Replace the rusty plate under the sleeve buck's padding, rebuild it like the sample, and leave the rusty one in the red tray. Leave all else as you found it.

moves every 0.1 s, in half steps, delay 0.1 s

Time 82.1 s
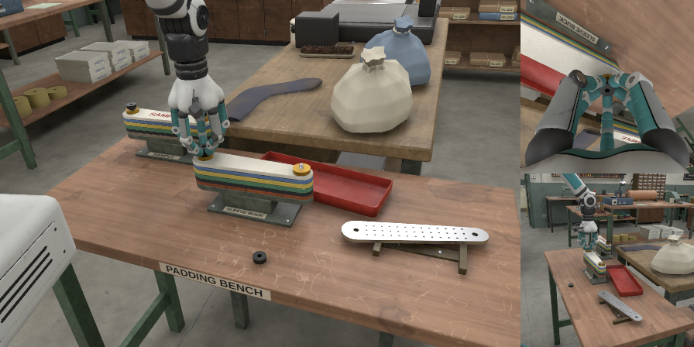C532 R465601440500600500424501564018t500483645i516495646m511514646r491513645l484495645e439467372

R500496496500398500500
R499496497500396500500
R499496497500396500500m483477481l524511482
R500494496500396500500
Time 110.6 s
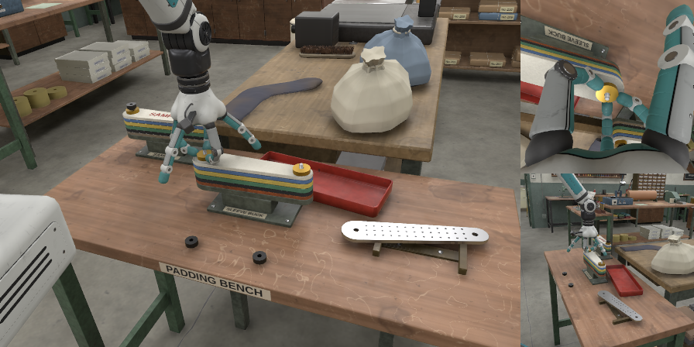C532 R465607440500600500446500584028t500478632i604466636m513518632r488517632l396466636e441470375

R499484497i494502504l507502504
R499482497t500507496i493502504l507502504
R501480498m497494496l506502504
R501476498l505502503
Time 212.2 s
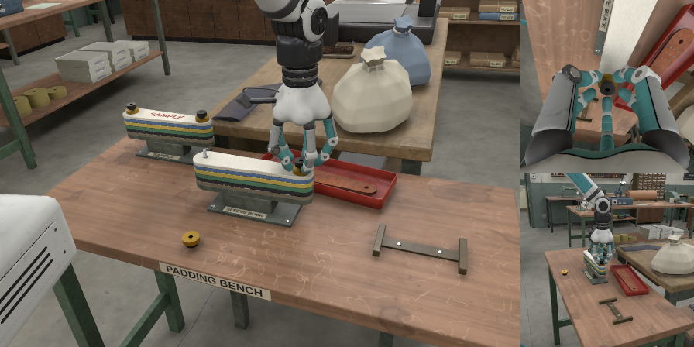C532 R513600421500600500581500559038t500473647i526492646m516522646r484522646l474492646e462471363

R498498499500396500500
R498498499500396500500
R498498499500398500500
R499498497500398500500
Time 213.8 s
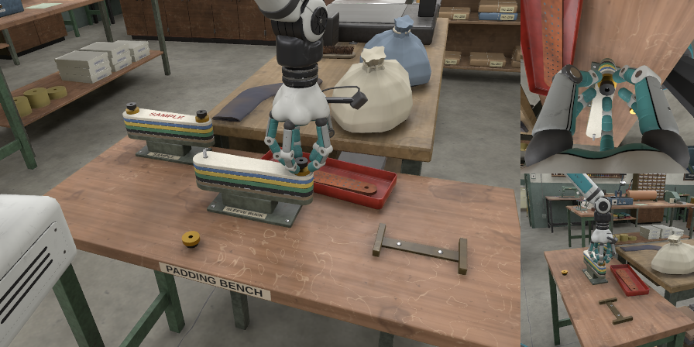C532 R513600421500600500410500456038t500473647i526492646m516522646r484522646l474492646e462471363

R501498498501476498500
hold
hold
hold
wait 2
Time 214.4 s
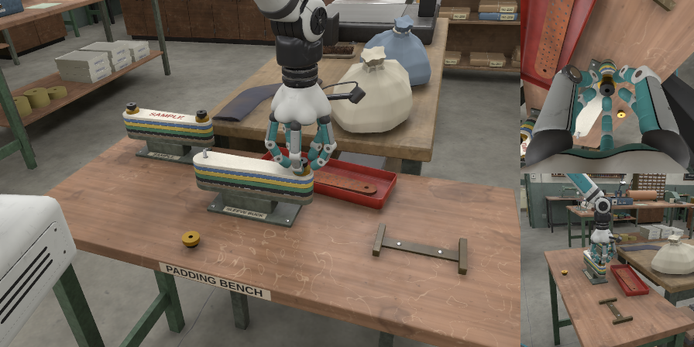C532 R513600421500600500423500437038t500473647i526492646m516522646r484522646l474492646e462471363

R498500499
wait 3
Rt500503500i498500500m498498500r502498500l503501500
Rt500507500i494501500m496495500r504495500l506502500
R499498497500504500500t500510500i491503500m495492500r506493500l509503500
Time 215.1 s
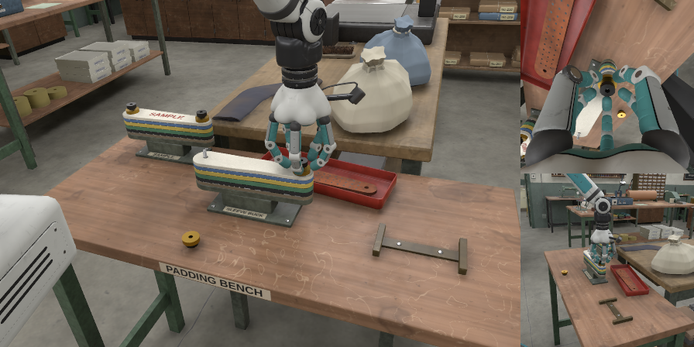C532 R513601421500600500423500437037t500474647i525492646m516522646r484521646l474492646e462471363

R499498497500510500500t500505500i491503500m494492500r503496500l507502500
R499498497500528500500t500505500i495502500m497496500r503496500
R499498497500548500500t500502499i499500499m499499499r501499499l502500499
R498498499500574500500t500509495i489504493m493491493r508490493l512504493
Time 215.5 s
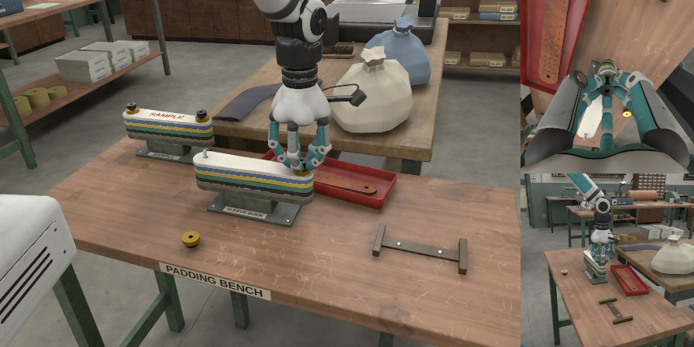C532 R513601421500600500414500449022t500482647i518494647m511515647r488516647l481494647e462471363

R498498499502594501500t500516490i479507486m487482486r514481486l523507486
R498498499502602501500t500521487i473509481m483477481r517477481l528509480
R499496497500602500500r515478482l527508481
R499496497500602500500t500519488m482479482l526508482
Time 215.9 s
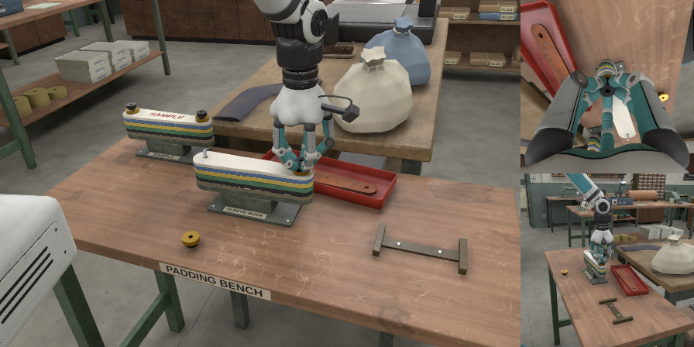C532 R513601421500600500401500515018t500484646i516495645m512513646r490514645l484495646e462471363

R498496499500604500500i475507482
R498496499500604500500m482480482
R498496499500602500500
R498496499500602500500
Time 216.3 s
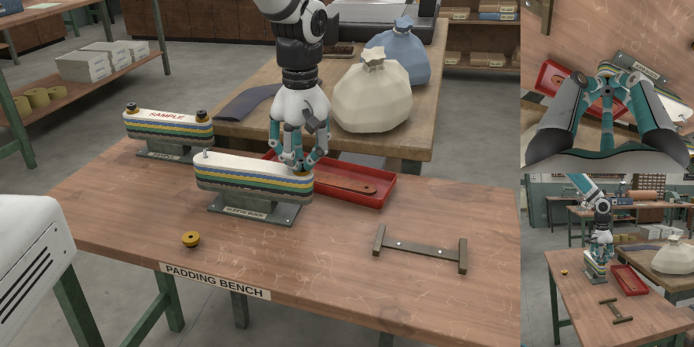C532 R513601421500600500440500580018t500484646i516495645m511513646r490514645l484495646e462471363

R498496499500604500500
R500496500500604500500
R500496500500604500500
R500496500503604499500
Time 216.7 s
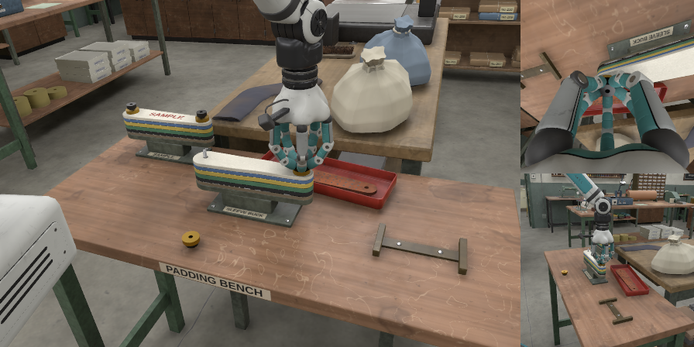C532 R513601421500600499512501599018t500484646i516495645m511513646r490514645l484495646e462472363

R500496500503602499500
R500496500500602500500
R500496500500604500500m481481482r514478483l526508482
R501496498500604500500
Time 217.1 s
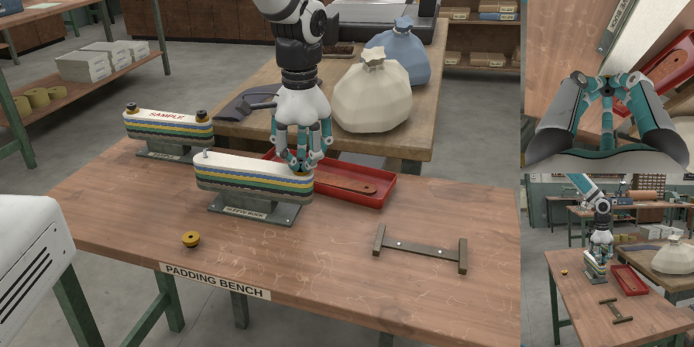C532 R513601421500600500578500563018t500484646i516495645m511513645r490514645l484495646e462472363

R501496498502604501500
R501496498501604498500
R501496498501602498500
R501496498500602500500i475506483r515479483
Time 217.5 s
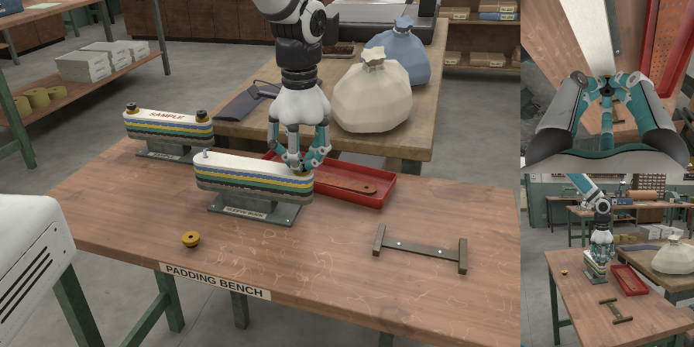C532 R513601421500600500600500490018t500484646i516496645m510514645r489514645l484494646e462471363

R501496498502604501500
R501496498500604500500
R501496498500604500500
R499496497501602498500
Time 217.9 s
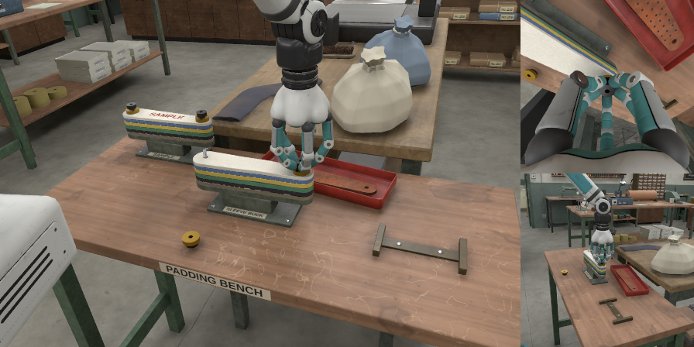C532 R513601421500600500565500424018t500484646i516495645m510514645r489514645l484494646e462472363

R499496497501602498500i475505483l526510481
R499496497500604500500
R499496497500604500500
R499496497500594500500
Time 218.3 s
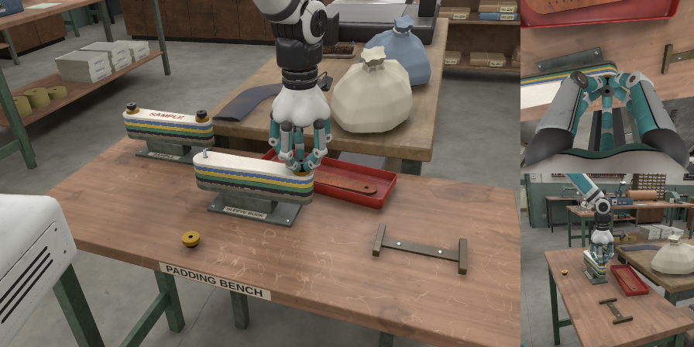C532 R513601421500600500493500400018t500484646i516495645m510514645r490514645l483495646e462471363

R499496497500576500500
R499496497500552500500
R499494497500524500500
hold
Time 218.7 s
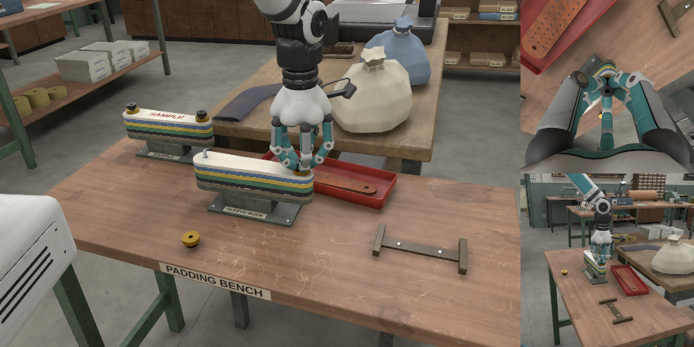C532 R513601421500600500447500415018t500484646i516495645m510514645r490514645l483495646e462472363

hold
Rt500511494i485502492m489488491r509488492l516505491
Rt500501499i498500499m499499499r501499499l502501499
Rt500499500i501500500m500501500r500501500l499500500
R499496497500498500500
R499498497500496500500t500500499i500500499m500500499r500500499l500500499
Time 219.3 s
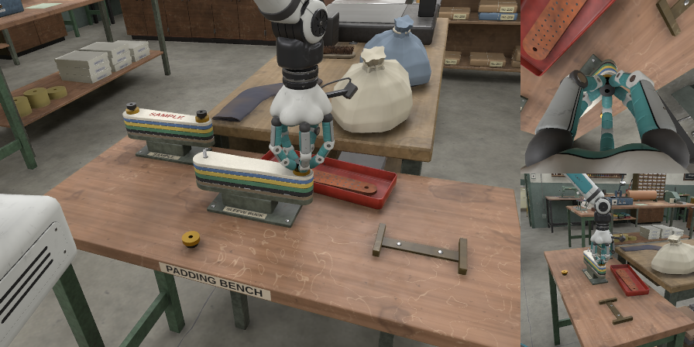C532 R513601421500600500446500416021t500482646i518495646m511515646r489515646l482494646e462471363

R499498497500492500500t500500499i500500499m500500499r500500499l500500499
R498498499500472500500t500496499i504499499m503503499r498503499l497499499
R498498499500450500500t500491500i508497500m505507500r495507500l493498500
R498498499501426498500i508497501m504506501r495507501
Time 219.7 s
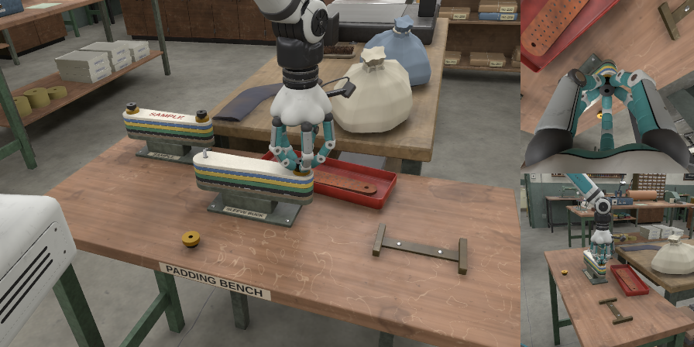C532 R513601421500600500451500413023t500481646i518495645m512515645r488516646l480494646e462471363

R499498497501408498500t500495501i505498501r497504501l496499501
R499498497500398500500i502499501
R499498497500396500500
R498498499500398500500
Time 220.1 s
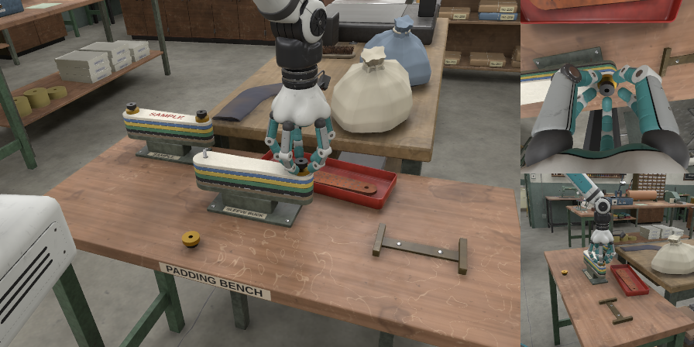C532 R513601421500600500518500402038t500473646i526492646m516521646r484522646l474492646e462471363

R498498499500398500500
R499498497500396500500
R499498497500396500500
R499498497500398500500
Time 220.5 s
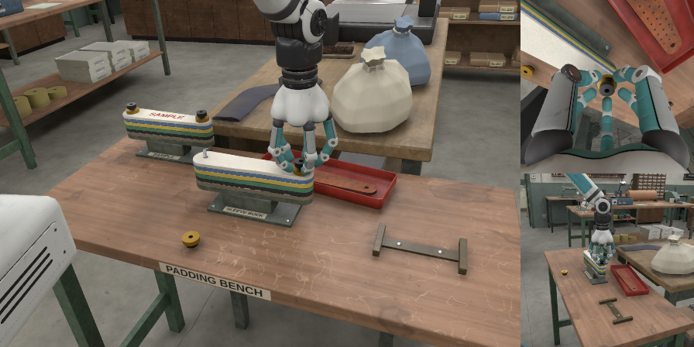C532 R513601421500600500575500434038t500473646i526492646m516521646r484522646l474492647e462471363

R498498499500398500500
R498498499500396500500
R499498497500396500500
R499498497500398500500
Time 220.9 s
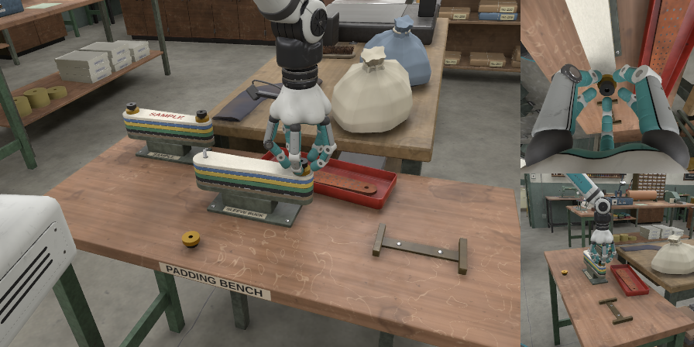C532 R513601421500600500600500505038t500473646i526492646m516521646r484522646l474492647e462471363

R499498497500398500500
R500498500500396500500
R500498500500396500500
R499498497501398498500
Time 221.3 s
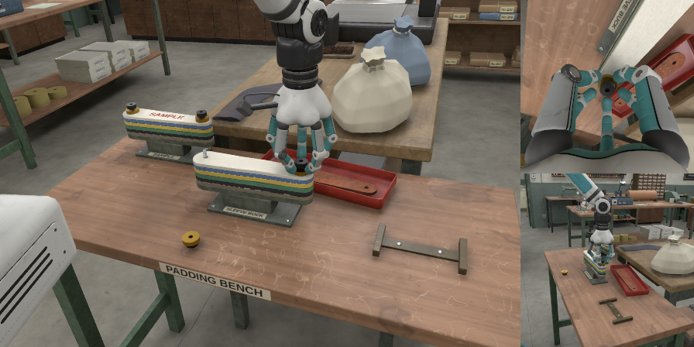C532 R513601421500600500561500580038t500473646i526492646m516521646r484522646l474492647e462471363

R499498497501398498500
R498496499500396500500
R498498499500396500500
R499498497500398500500
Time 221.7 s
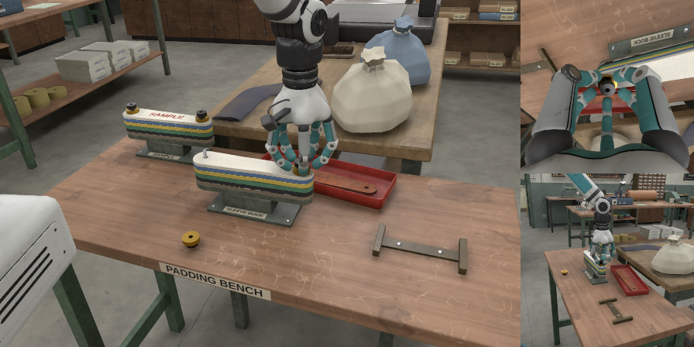C532 R513601421500600500488500599038t500473646i526492646m516521646r484522646l474492647e462471363

R499498497500398500500
R499498497500396500500
R498498499501396498500
R498498499501398498500
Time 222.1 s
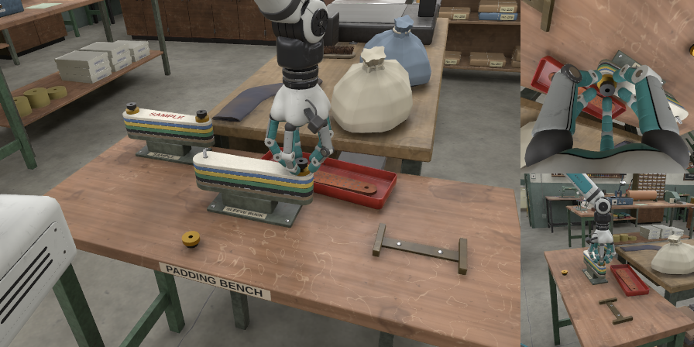C532 R513601421499600500422500563038t500473646i526492646m516521646r484522646l474492647e462471363

R499498497500398500500
R499498497500396500500
R501498498500396500500
R498498499500406500500
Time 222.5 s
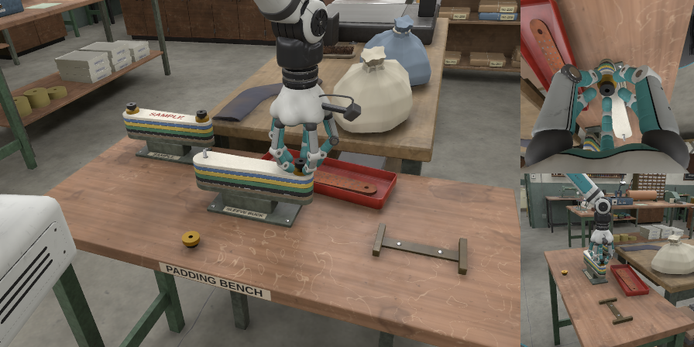C532 R513601421500600500400500491038t500473646i526492646m516521646r484522646l474492647e462471363

R498498499500424500500
R498498499501448498500
R499498497501476498500
hold
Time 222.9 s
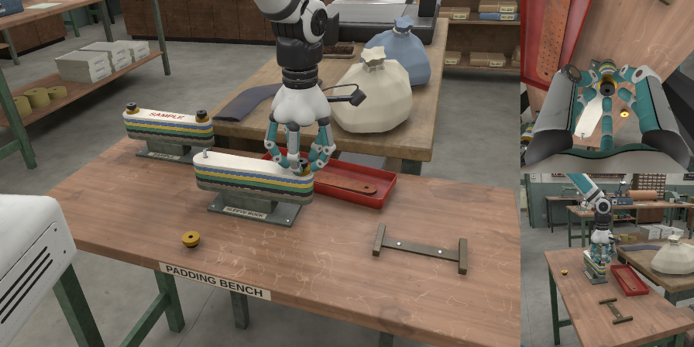C532 R513601421500600500421500438038t500473646i526492646m516521646r484522646l474492647e462471363

hold
hold
Rt500503500i498501500m499499500r501498500l503501500
Rt500506500i494502500m497496500r503496500l506502500
Rt500509500i491503500m495493500r505493500l509503500
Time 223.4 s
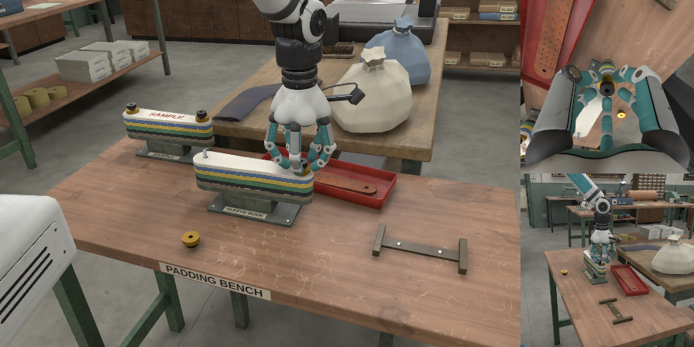C532 R513601421500600500423500437036t500474646i525492646m516521646r484521646l476492647e462471363

R498498499500502500500t500505500i490503500m494492500r506492500l505501500
R498498499500504500500t500505500i495501500m497497500r503497500l505501500
R499498497500510500500t500500499i496501500m499498500r503496500l504501500
R501498498500528500500t500505498i494502497m496495497r504495497l507502497
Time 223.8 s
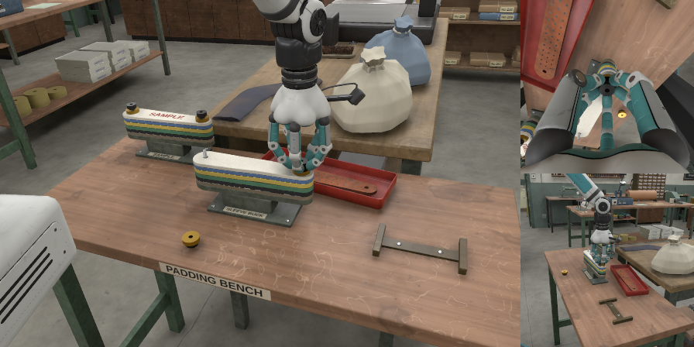C532 R513601421500600500421500438023t500481647i518494647m511515647r488516647l482494647e462471363

R501498498500550500500t500512493i484506490m490486490r510486490l517505490
R499498497500574500500t500515492i480507487m487483487r512483487l521506486
R498498499502592501500t500516491i478508485m486481485r513481485l522507485
R498496499502600501500t500517490i477509484m485480484r513479484l524508483
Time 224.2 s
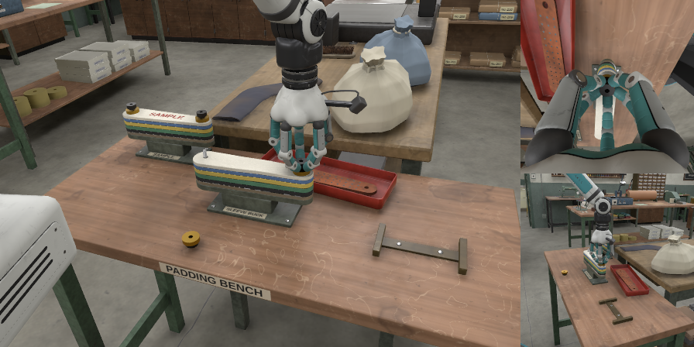C532 R513601421500600500403500477019t500482646i516494646m510514646r490515646l484495646e462471363

R499496497500604500500t500519489i474510481m484478482r514477482l526508481
R500496500500604500500
R500496500500602500500l527507481
R500496500500602500500r513476482
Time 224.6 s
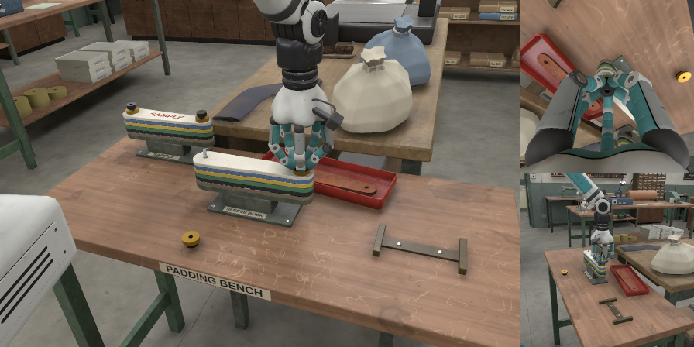C532 R513601421500600500414500551018t500483646i515494646m510513645r491515646l484496646e462471363

R500496500500604500500
R500496500500604500500i475512482l527506481
R500496500500604500500
R501496498500604500500r512475482
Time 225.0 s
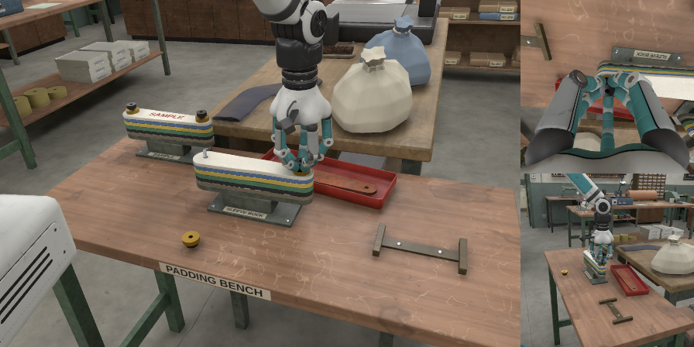C532 R513601421500600500474500597018t500483646i515494646m510513645r491515646l484495646e462472363

R501496498501602498500
R501496498501602498500
R501496498502604501500
R501496498502604501500
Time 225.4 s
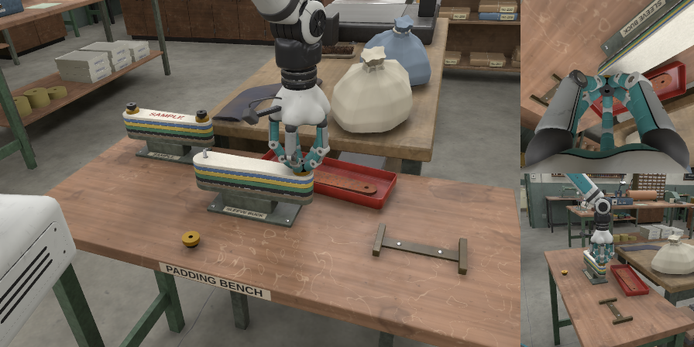C532 R513601421500600500549500587018t500483646i515495646m510514645r490514646l484495646e462471363

R501496498500604500500
R501496498500602500500t500519488i475512481
R501496498500602500500
R501496498501604498500
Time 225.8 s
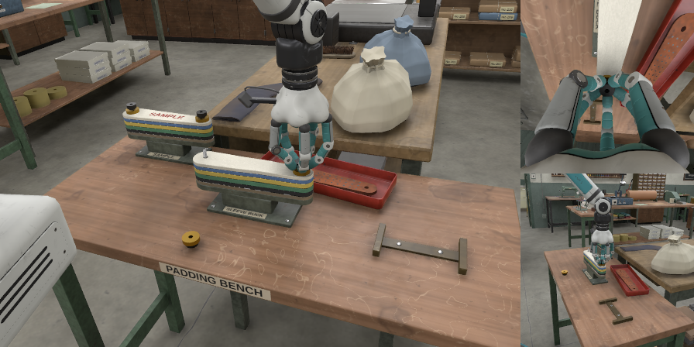C532 R513601421500600500596500529018t500483646i516495646m510514645r490514646l484494646e462472363

R501496498501604498500
R499496497500602500500i475510481m487476482r514477481l526510481
R499496497500602500500i474506482m490475482r516479482l524514481
R499496497500604500500t500518489i474504482m492474482r517480482l523516481
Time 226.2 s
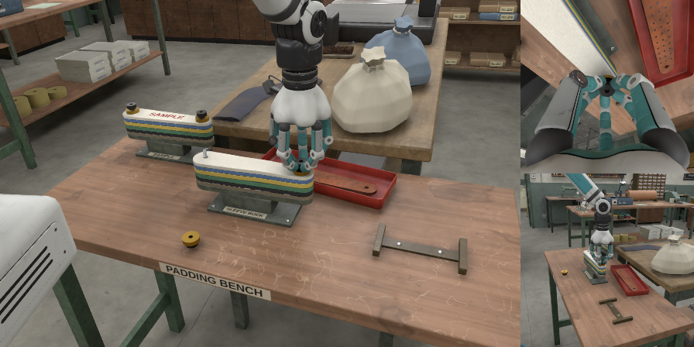C532 R513601421500600500589500454018t500483645i516499645m506516645r487511645l486491646e462472363

R499494497501604498500m492473482r518481482l523517481
R499494497501604498500
R501496498500602500500i473504481m492473482l523517481
R501496498502602501500
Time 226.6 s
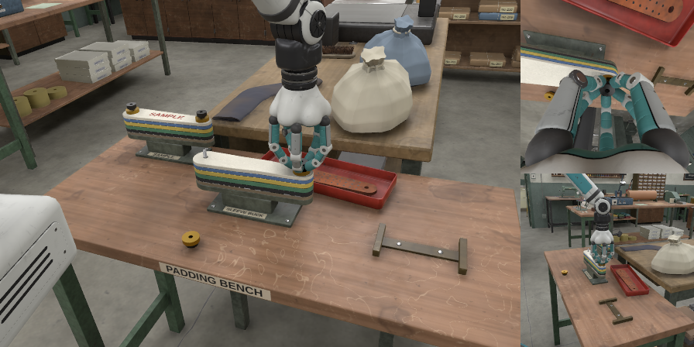C532 R513601421500600500531500405018t500483646i516497646m508515645r489512645l485493646e462471363

R501496498500604500500
R501496498500596500500
R501496498500576500500
R501496498500552500500
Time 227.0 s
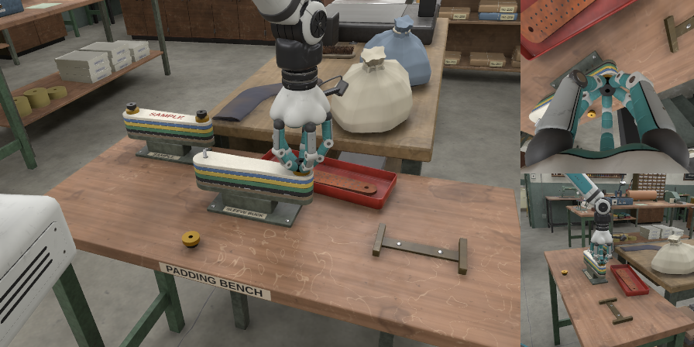C532 R513601421500600500461500408018t500483646i516496646m510514646r490513645l485494646e462472363

R501496498500524500500
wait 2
Rt500511494i484503490m493485491r509488491l514508491
Rt500501499i498500499m499498499r501499499l501501499
Rt500499500i501500500m501500500r499500500l499500500
Rr499500500
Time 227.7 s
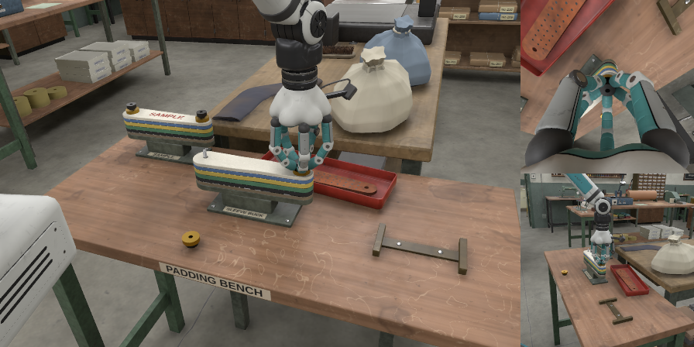C532 R513601421500600500446500416020t500482646i517495646m510515646r490514646l485494646e462472363

R501496498500494500500t500499500m501500500
R499498497500490500500i501499499r500500499l500500499
R499498497500472500500t500496499i504498499m503503499r499503499l497499499
R499498497500450500500t500493500i507497500m505506499r496507499l492498499
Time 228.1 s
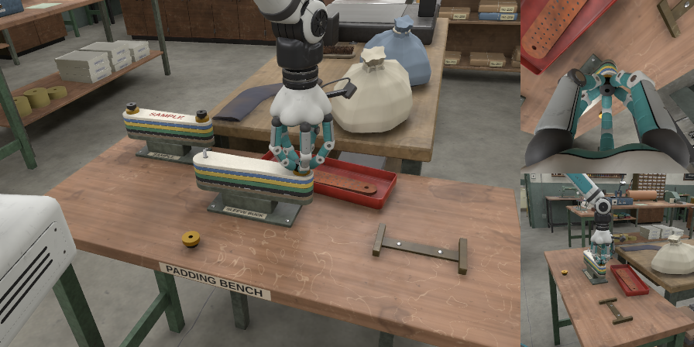C532 R513601421500600500449500414024t500480646i518495646m511517647r488515646l482493646e462472363

R499498497500426500500m505506500r496507500l490499500
R498498499500408500500t500496501m503503501r497504501l493499501
R498498499500398500500i502499501l497500501
R498498499500396500500l500500501
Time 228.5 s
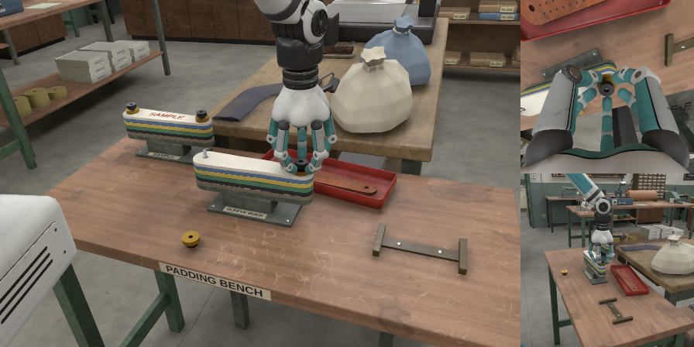C532 R513601421500600500489500401036t500474646i524493646m515522646r485521645l475492646e462472363

R499498497500396500500
R499498497502398501500
R499498497502398501500
R499498497500396500500
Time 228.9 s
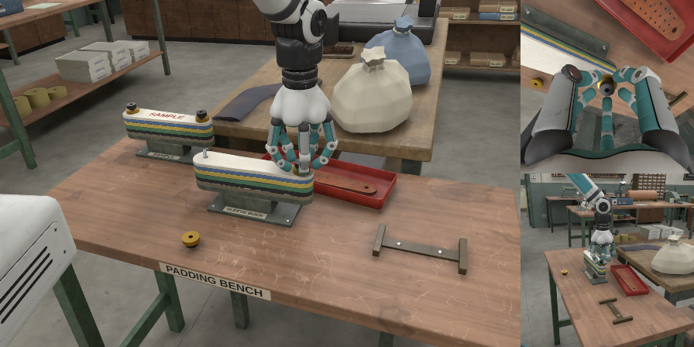C532 R513601421500600500569500427038t500473647i526492647m516522647r484522646l474491647e462472363

R498498499500396500500
R498498499500398500500
R499498497500398500500
R499498497500396500500
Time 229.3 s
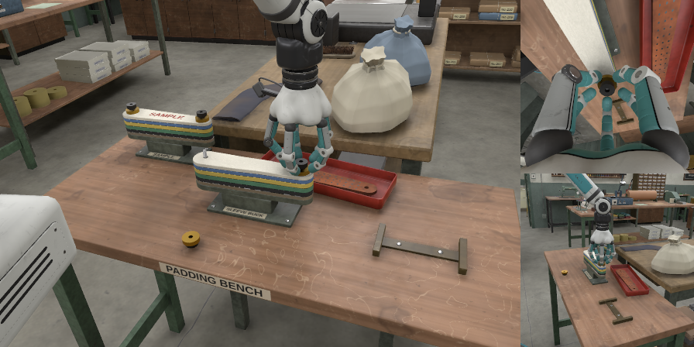C532 R513601421500600500600500495038t500473647i526492647m516522647r484522646l474492647e462472363

R500498500500396500500
R500498500500398500500
R499498497500398500500
R499498497500396500500
